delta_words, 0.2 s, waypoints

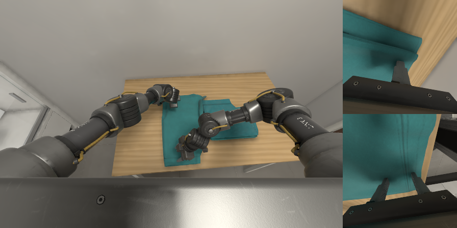R 36 734 204, -37 93 -5, 12 0 -99, 60. L 15 732 562, 6 87 50, -13 -49 86, 0. Base. Head 0 58. Camera 756, 0 85 53, 100 0 0

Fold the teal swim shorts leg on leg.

R left 5 up 1 tipaway 0 L left 7 down 1 B500500500
